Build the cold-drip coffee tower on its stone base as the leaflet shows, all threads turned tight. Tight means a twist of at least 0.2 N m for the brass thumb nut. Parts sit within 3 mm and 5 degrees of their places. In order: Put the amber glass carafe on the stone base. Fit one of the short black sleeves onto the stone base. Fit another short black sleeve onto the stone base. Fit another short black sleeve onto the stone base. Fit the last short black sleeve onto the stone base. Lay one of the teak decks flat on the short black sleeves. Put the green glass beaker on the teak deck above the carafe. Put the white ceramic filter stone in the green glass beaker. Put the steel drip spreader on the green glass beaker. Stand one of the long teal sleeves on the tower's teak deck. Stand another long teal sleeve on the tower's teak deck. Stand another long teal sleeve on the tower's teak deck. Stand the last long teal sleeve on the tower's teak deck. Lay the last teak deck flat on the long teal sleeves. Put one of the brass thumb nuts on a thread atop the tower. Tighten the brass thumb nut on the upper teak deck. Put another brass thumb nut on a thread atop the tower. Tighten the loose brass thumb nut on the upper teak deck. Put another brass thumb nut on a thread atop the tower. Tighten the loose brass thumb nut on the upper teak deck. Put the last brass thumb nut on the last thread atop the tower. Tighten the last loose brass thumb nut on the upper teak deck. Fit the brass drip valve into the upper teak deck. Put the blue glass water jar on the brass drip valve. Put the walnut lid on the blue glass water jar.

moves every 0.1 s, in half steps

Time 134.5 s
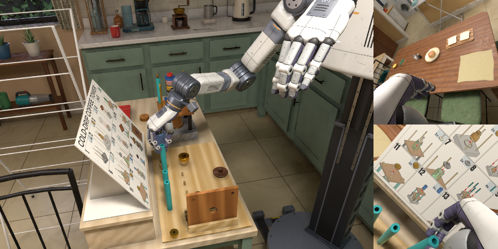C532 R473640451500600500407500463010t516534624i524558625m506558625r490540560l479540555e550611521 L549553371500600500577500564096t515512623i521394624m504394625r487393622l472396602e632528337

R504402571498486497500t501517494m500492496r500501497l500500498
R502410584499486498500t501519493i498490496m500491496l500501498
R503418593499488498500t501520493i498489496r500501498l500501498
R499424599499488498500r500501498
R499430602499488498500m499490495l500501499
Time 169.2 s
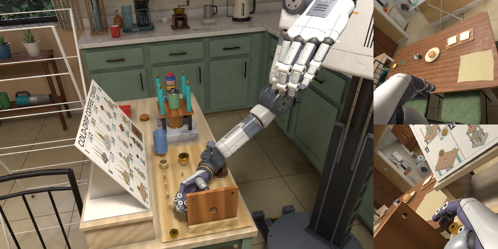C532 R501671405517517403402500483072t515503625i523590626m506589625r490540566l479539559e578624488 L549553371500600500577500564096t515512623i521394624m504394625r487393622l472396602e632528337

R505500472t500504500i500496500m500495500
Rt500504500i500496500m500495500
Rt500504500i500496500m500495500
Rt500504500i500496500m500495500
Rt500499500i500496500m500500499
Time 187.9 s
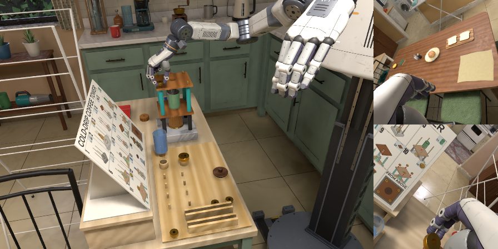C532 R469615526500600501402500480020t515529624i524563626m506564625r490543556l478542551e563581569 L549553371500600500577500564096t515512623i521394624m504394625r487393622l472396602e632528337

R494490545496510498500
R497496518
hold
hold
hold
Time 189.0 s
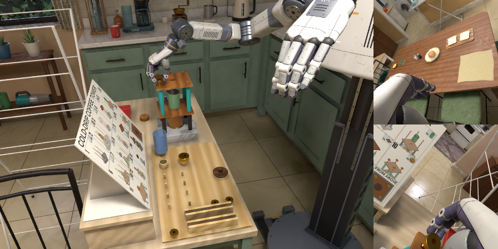C532 R468615530496600503402497483020t515529624i524563626m506564625r490543556l478542551e566582569 L549553371500600500577500564096t515512623i521394624m504394625r487393622l472396602e632528337

R500510500501500502500
R500512500
R500512500
R500510500
Rt502510497i498495498m500495498
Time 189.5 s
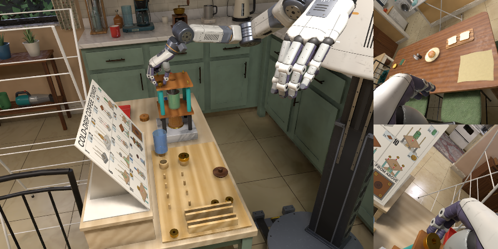C532 R468618530496600503402496483020t515529624i524563626m506564625r490543556l478542551e567583569 L549553371500600500577500564096t515512623i521394624m504394625r487393622l472396602e632528337

hold
hold
R500500500495530496500
R498500501492562493500e478508485
R498500501494582494500
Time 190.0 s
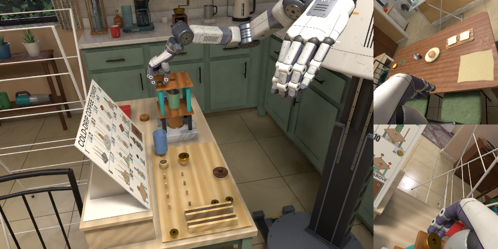C532 R468618530499600500400499508021t515529624i523564625m506564625r490543556l478542551e565585568 L549553371500600500577500564096t515512623i521394624m504394625r487393622l472396602e632528337

R500500500498580497500t501508498i500496499m500495498
R500500500500558500500t500503500i500499500m500499500
R500500500500532500500t500499500i500501500m500501500
R500500500500510500500t500497500i499504500m500503500
R500502500500490500500t501495500i499505500m500505500
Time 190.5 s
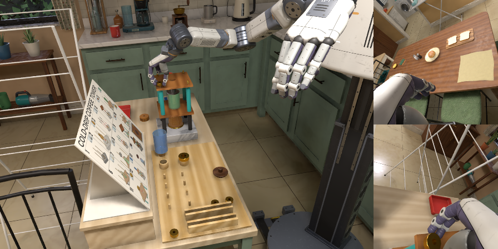C532 R468618530500600500409500541026t514526624i523567625m507567625r490543556l478542551e560586564 L549553371500600500577500564096t515512623i521394624m504394625r487393622l472396602e632528337

R500502500500452500500t501491500i500510500m500510500r500498504l501498502
R502502499499416498500t500494500i501507500m500507500r500499503l501498506
R501500502500398500500r500498507l500499504
R501498502498392501500r500499504l500499503
R498498501498392501500l500500502
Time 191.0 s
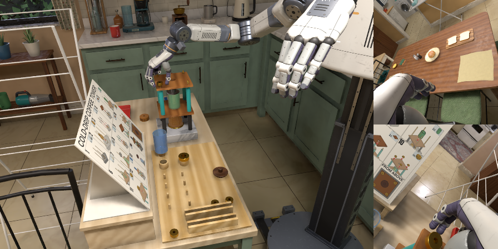C532 R468619530501600500404501470040t515519624i524574625m507574625r490540562l478539556e565582569 L549552371500600500577500564096t515512623i521394624m504394625r487393622l472396602e632528337

R498498501498392501500r500500502
R497498499498390501500l500500502
R497498499498388501500r500500502
R497498499498386501500r500500502l500500502
R499500498498390501500
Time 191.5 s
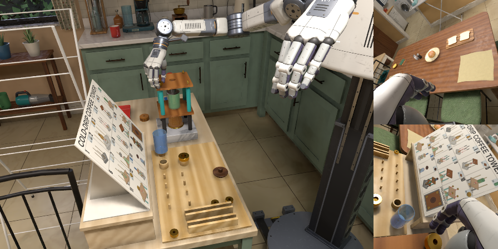C532 R468619530501600500466500406040t515519624i524574625m507574625r490540565l478539559e554573568 L549553371500600500577500564096t515512623i521394624m504394625r487393622l472396602e632528337

R500498500499422503500l501500501
R501498502499462503500
hold
hold
hold
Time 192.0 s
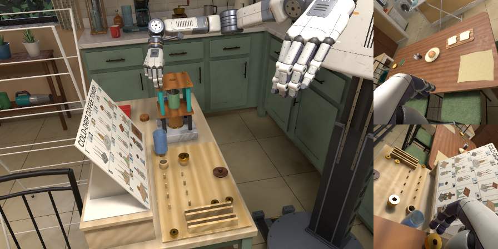C532 R468618530500600500491500400040t515519624i524574625m507574625r490540566l479539560e546569565 L549552371500600500577500564096t515512623i521394624m504394625r487393622l472396602e632528337

R499498510
R496496521
R476496527
R458498531
R463498540
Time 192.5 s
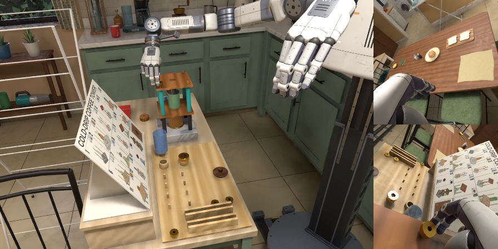C532 R463618535500600499491499400043t515519624i525580626m507574625r490540566l479539560e543567563 L550553371500600500577500564096t515512623i521394624m504394625r487393622l472396602e632528337

R486500547i499493499
R524504542i499491499
R554504529i500491499e550530527
R575502506i501493499
R573502483
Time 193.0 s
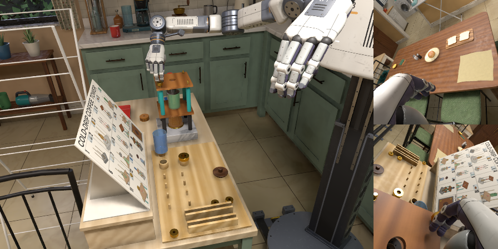C532 R470617541499600499490499400035t515519624i523570624m505569624r490540566l479539560e548570566 L549552372500600500577500564096t515512623i521394624m504394625r487393622l472396602e632528337

R550504462i501503501
R516506452i501504501m501507502
R473506458m501508502
R445506472m500509502
R427502498m499507502
